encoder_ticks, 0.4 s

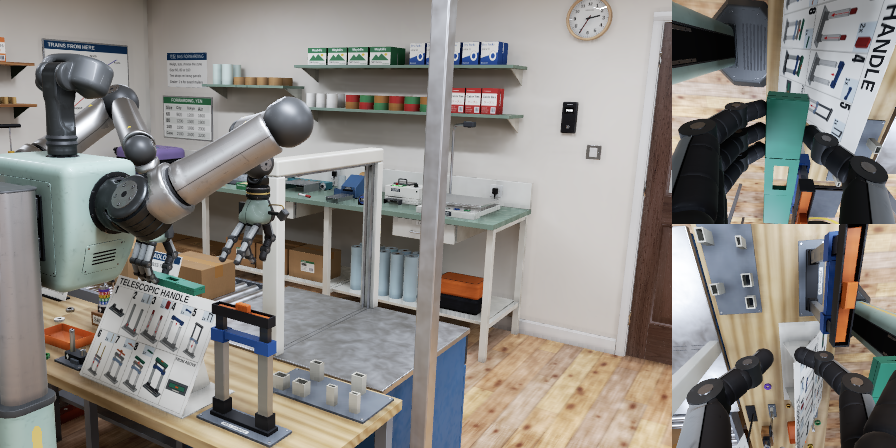R joints 143 50 -126 130 -76 29 -19, 407 -259 405, -1 0 -100, -100 -2 1, 19, tips 0 -19 145, 23 103 129, 0 18 146, -23 103 129. L joints 125 -2 -93 130 -63 24 46, 255 -61 357, 0 1 -100, 100 0 0, 31, tips 0 25 145, 23 -23 147, 0 -23 147, -23 -23 146. Torso joints 815. Base. Camera -798 -1309 814, 81 55 -20, 57 -82 2
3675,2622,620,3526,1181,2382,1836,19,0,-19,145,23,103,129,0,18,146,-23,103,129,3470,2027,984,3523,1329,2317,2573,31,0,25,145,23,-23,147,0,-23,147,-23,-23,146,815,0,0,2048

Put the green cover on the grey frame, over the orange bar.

3674,2622,620,3527,1182,2380,1837,19,0,-20,144,23,102,129,0,18,147,-23,102,129,3469,2005,986,3500,1332,2317,2575,16,0,18,143,23,-18,146,0,-19,146,-23,-19,145,815,0,0,2048
